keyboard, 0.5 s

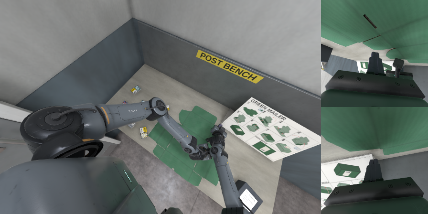R 461 820 197, 53 59 61, -75 0 66, 0. L 354 816 23, 70 70 10, -15 0 99, 0. Base. Camera 868, 0 92 40, 100 0 0

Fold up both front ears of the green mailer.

R> d22 f4 w31 q1 z5
